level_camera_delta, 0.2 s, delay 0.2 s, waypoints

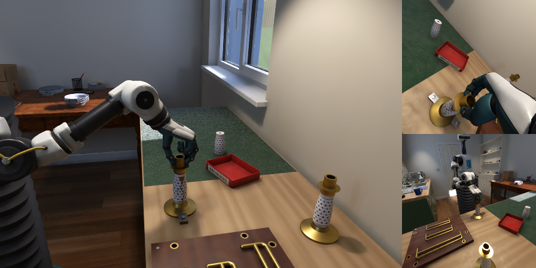R -55 361 707, 0 100 -1, 89 0 46, 21, tips 16 29 124, 24 66 125, 5 65 125, -10 41 57, -21 41 52. Base. Camera 526, 1 37 93, 100 -2 0

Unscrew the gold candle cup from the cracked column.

R500500500501398502486t498513496i499493498m501493498r500501499l500500500 B500500500
